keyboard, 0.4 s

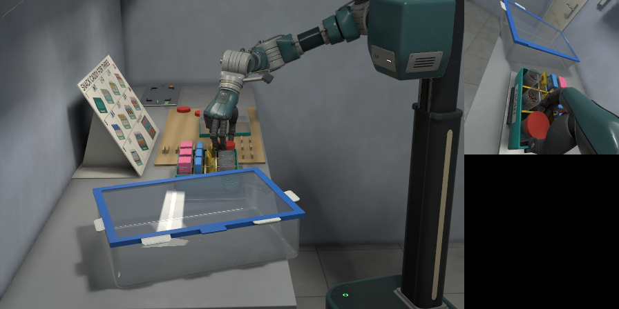R -26 548 1660, -1 100 0, -43 0 -90, 43, tips 15 16 124, 24 74 125, 6 74 125, -10 43 56, -22 42 51. Base. Camera 644, -1 33 94, 100 2 0

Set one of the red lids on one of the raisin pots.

> f1 x15
